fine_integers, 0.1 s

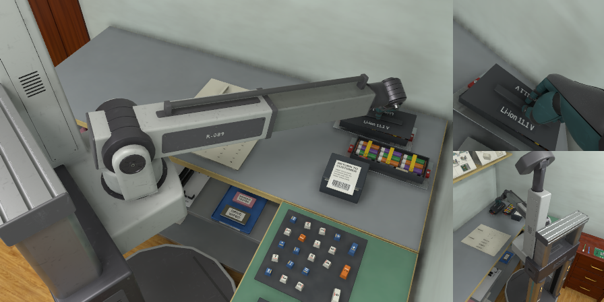R 885 -130 73, 4 3 -100, 90 43 5, 0, tips 16 46 121, 16 67 122, 7 33 71, -8 29 64, -17 31 57. Base. Camera -142 -660 1030, 40 55 -73, 80 -60 -2
88474,-13009,7308,16740,26392,708,0,1563,4601,12095,1619,6670,12248,662,3323,7147,-760,2891,6435,-1673,3096,5652,0,0,0

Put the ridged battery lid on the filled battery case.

88421,-12893,7297,16932,26433,542,0,1883,6587,11071,1783,5043,11827,698,3237,7055,-791,2887,6399,-1675,3100,5740,0,3,2
